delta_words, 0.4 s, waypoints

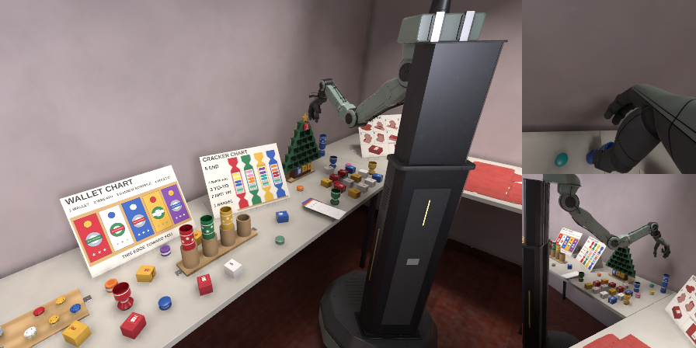R 352 438 1829, 1 100 -1, -18 1 98, 62, tips 20 16 148, 31 97 150, 8 97 149, -14 48 80. Base. Camera 727, -1 42 91, 100 2 0

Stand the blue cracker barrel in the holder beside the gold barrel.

R right 70 down 67 away 54 cw 6 open 1t500499500i500500500m500499500r500500500
